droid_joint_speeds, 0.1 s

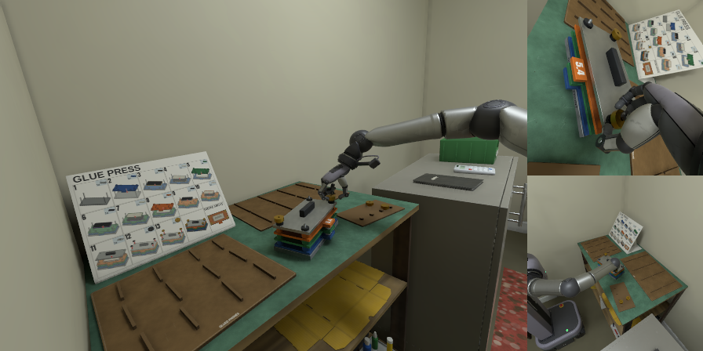R joints 119 45 52 77 -42 -50 -43, 586 -169 91, 0 0 -100, 57 82 0, 18, tips 14 18 90, 14 61 91, 5 36 62, -8 34 56. Torso joints 628. Base. Camera 156 427 366, 77 -59 -24, -62 -78 -10

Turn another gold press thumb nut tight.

[-0.22, -0.32, 0.11, -0.56, 0.17, -0.14, -0.18, 0.78, 0.000, 0.000, 0.000, 0.000, 0.000, 0.000, 0.000, 0.000, 0.000, 0.000, 0.000, 0.000, 0.000, 0.000, 0.000, 0.00]
